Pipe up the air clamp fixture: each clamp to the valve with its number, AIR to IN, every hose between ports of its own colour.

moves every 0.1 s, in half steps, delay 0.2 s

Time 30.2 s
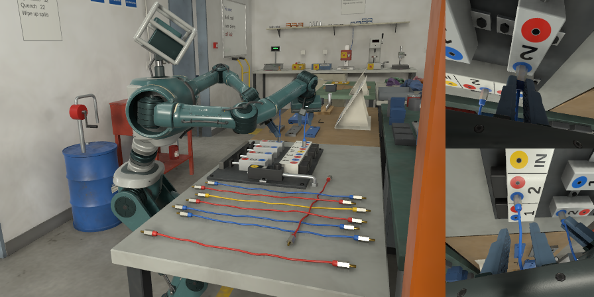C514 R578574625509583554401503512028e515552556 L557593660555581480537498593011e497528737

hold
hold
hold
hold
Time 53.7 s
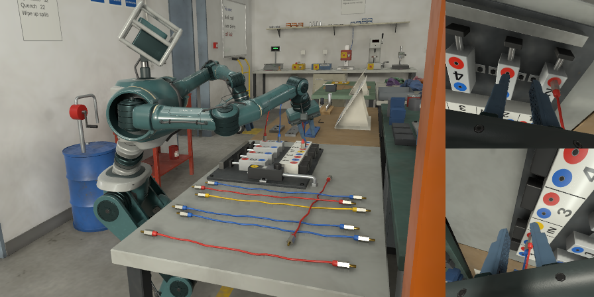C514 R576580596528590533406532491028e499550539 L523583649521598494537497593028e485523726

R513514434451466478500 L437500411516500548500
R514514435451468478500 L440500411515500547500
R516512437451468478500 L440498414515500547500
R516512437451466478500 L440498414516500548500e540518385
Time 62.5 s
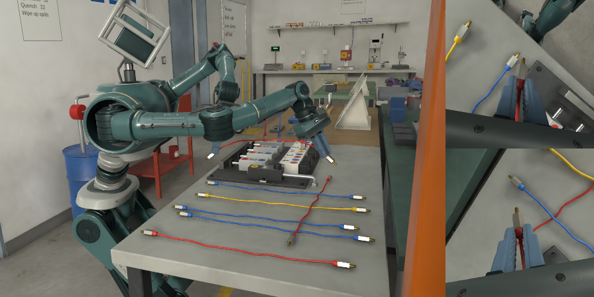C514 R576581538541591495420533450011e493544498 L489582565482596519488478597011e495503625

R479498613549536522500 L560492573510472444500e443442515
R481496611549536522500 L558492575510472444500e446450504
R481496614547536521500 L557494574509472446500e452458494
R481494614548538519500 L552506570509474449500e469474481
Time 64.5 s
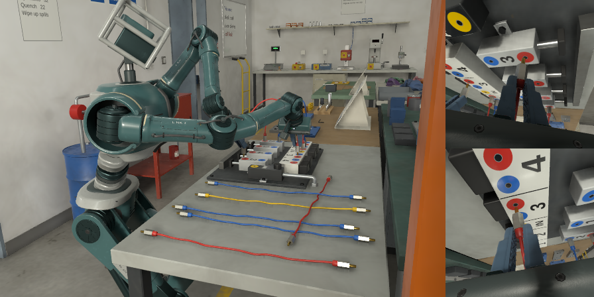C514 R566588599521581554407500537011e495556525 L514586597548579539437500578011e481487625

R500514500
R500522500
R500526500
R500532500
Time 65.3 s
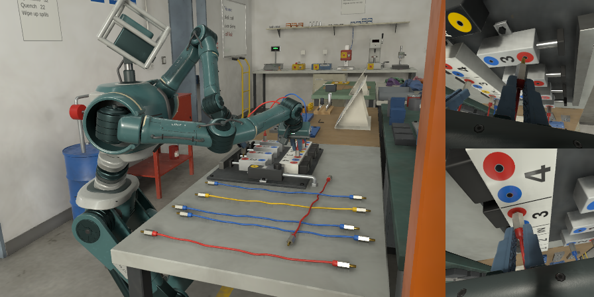C514 R566592599522580555407501536011e494559524 L514586597548579539437500578011e481487625

R500556497
R500550497
R500526497
R500504497
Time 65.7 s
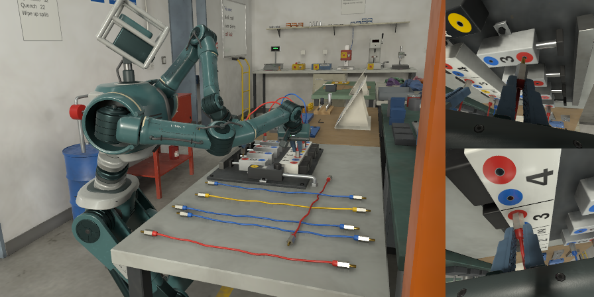C514 R566593599524578557407502536011e494561523 L514586597548579539437500578011e481487625

R498498499
hold
hold
hold
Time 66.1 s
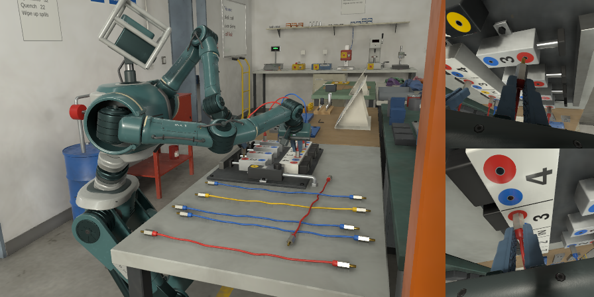C514 R566593599521581554407500536011e494559525 L514586597548579539437500578011e481488626

R498498499500500500517 L504504508
L508508516
L507510513
L504510505
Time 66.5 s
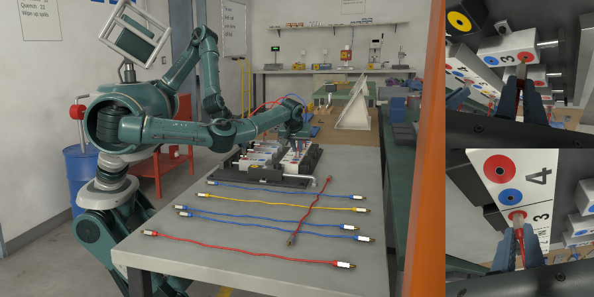C514 R566593599521581554407500536017e494559525 L515586598548579539437500578011e481488626

L500508500
L498510499
L500514500
R498498499 L500518500e518516499
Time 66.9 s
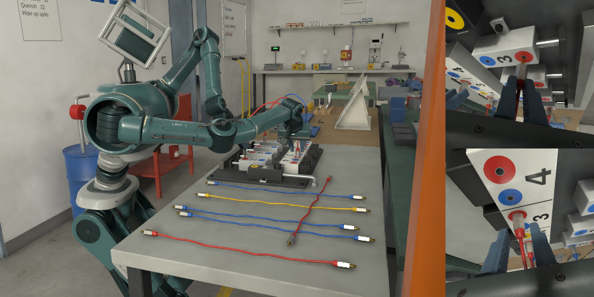C514 R566593599521581554407500537028e494559524 L516588599548579539437500578011e482488626

R497484490 L500520500e523522503
R495466481 L500526500e525524504
R490440467 L500528500
R486424462 L500534500
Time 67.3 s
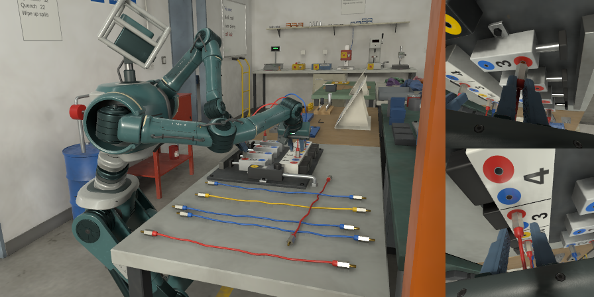C514 R565592598521581554407500536028e495559523 L516590599549578539437500578010e485491626

R489430469 L502538501e521524499
R493450482 L499538502e525528507
R500478493 L499540502e524528508
R504496498 L499536502e518522509
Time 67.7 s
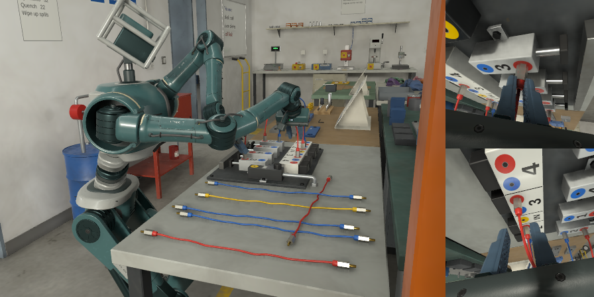C514 R562577591522581554407501537028e495554515 L516592599550576540437500578011e487493625

L500520503e515516524
L500504503e509508532
L500500503
hold
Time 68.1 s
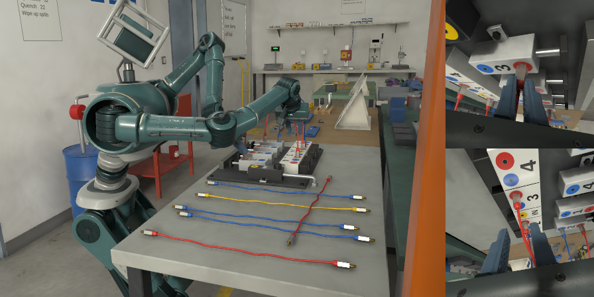C514 R562574590522581554407500537028e496552514 L516592599550576540438500578011e489495627

hold
hold
hold
hold
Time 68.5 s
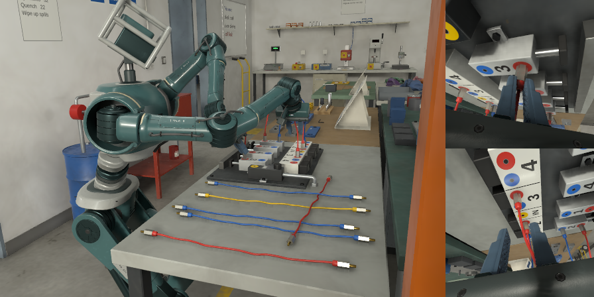C514 R562574590521581554407500537028e496552514 L516592599548579538438500578011e489495629

hold
R500504500
hold
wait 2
L500500503500498500518
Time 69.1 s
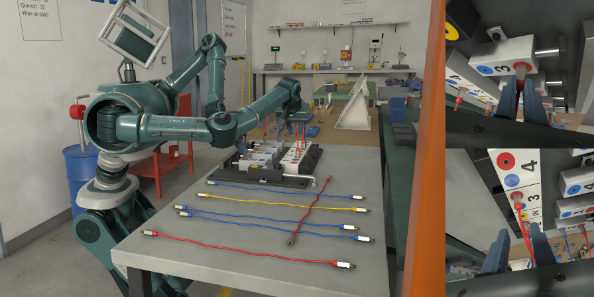C514 R562575590521581554407500536028e496552514 L516592599548579538438500578011e489495629

hold
hold
hold
R502502497497498500500 L496492495
R504504488492492497500 L490480490
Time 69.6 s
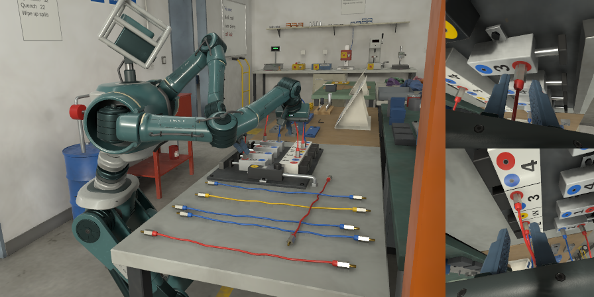C514 R562575590521581554407500536028e496552514 L516592600548579539437500578029e489495630

R509508472483484492500 L479458481499504504500
R516514452473476487500 L469432471498508516500
R522518441463468482500 L467426464494514531500
R525520434457462480500 L472440464493520545500
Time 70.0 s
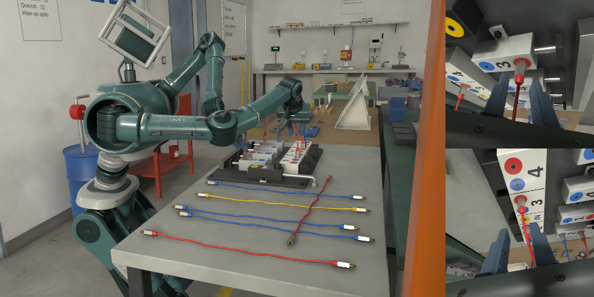C514 R564576587520584550405505531028e496551515 L513588597547579538438499578029e487493630

R526522429455462480500 L475460461493526552500
R526520427456462479500 L474480452491526554500
R527520425456462479500 L471492445490526556500
R529518426456460479500 L469498439490526556500e539544479
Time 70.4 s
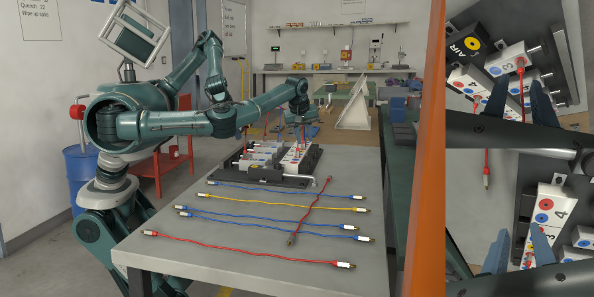C514 R569580573522593529403523501028e496546516 L507575589526592529452486586029e486492640

R532518429456462482500 L469500439491526554500
R533518430456462482500 L467500437491526554500
R535516431457462480500 L468506443490526556500
R535516431456460479500 L470512450489526554500
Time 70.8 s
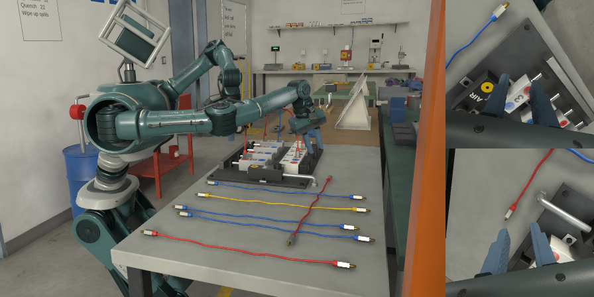C514 R575584558531595506412532465028e496544513 L500574577492597521477477595029e494502637

R532516432456460479500 L473520459490526553500
R532514432456462479500 L477530470491526554500e528574456
R532514432457462480500 L483542479491526554500
R531514433457462480500 L486552489491526554500
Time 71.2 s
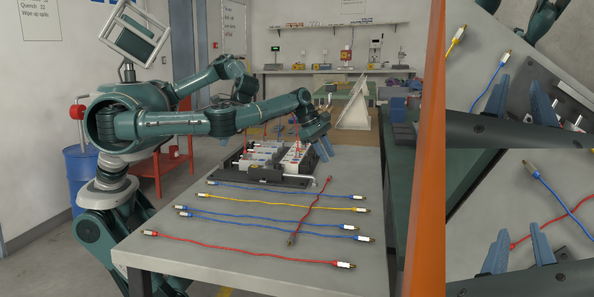C514 R582587543546588488432526432028e495545506 L494576566457588520504480598029e503516627

R530524437459462481500 L488564496491524551500
R528538443461466482500 L490576500492520544500
R522546459473476487500 L494572501494514531500
R510542480488488493500 L497556500498508516500
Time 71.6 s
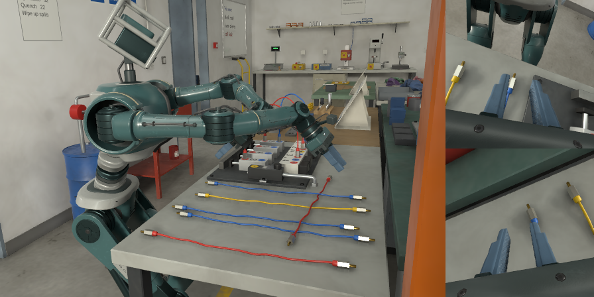C514 R589591529563574478458509410028e493547496 L491586563430567526528493596029e507536619

R501530496 L499534502e498516486
R500512500 L499516502e499500494
hold
R500500500
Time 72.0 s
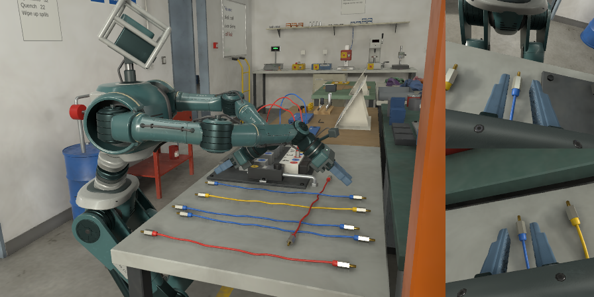C514 R591599523570567477469500405028e492551493 L490598563422555530536500593029e507548614

hold
hold
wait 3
R503508500 L497508500
R506520499 L493520502
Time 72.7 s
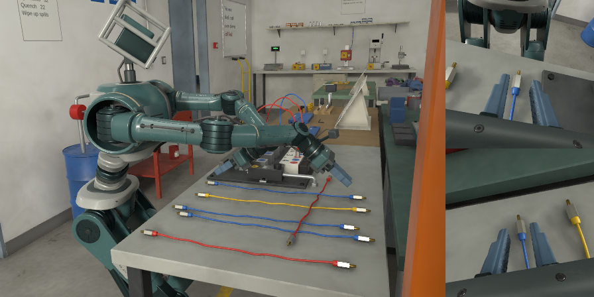C514 R591600523570567477469500405028e492552493 L490598563423556529535500594029e507548614

R510540500498498499500 L491536506500502500500
R512548501 L491546506
R507544500 L493542502
R503530500 L497528500
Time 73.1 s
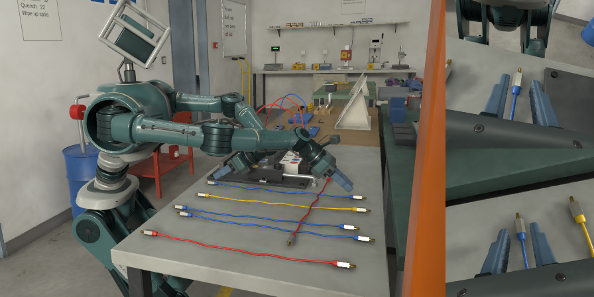C514 R593606523571567477469499405028e492554494 L489604564423556530536500593029e507550614

R500516500 L500516500
R500506500500500500472 L500508500500500500471
hold
hold
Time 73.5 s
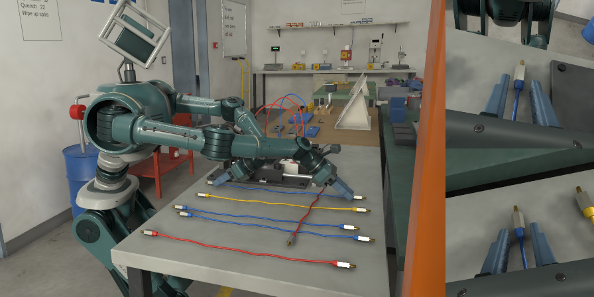C514 R594611523571567477469500405028e492558497 L488609564423556530536500593028e506554614

hold
R500500500
hold
hold
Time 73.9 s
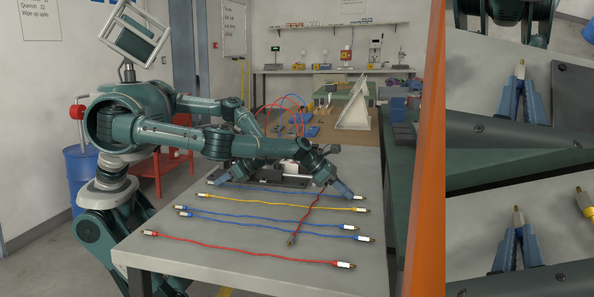C514 R594611523571567477469500405010e492558497 L488609564423556530536500593011e506554614

hold
R499484502502500501500 L503482500498500499500
R495462504506504502500 L506462499498500496500
R491428506518514509500 L509430502494500485500
R486404512532524514500 L512402504491500476500e506412535
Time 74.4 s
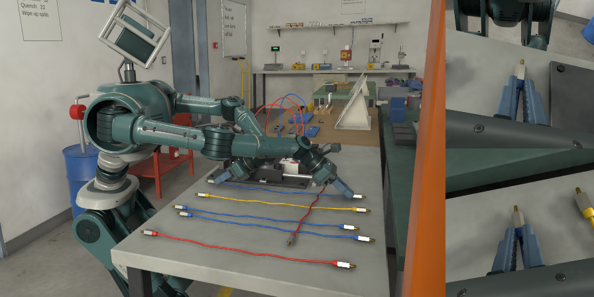C514 R593609523570567477469500405010e492557496 L489607564423557530536500593010e507553614

R483386515541532519500 L516382505487500465500e499388544
R477386517544536521500 L517376508485500461500e489386547
R469384517546538522500 L517374508483500459500e479390547
R459386517546538522500 L517374508485500461500
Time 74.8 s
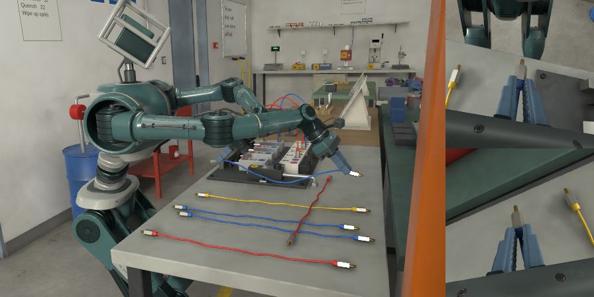C514 R590588526558579483450518415010e493548496 L491586564437574525536500593010e507536621

R449390521546536522500 L518370509485500461500
R442398526546536522500 L521372511484500458500e460412540
R443414542546536522500 L532378524482500454500e454418550
R447434560547538521500 L545390540482500451500e452434566
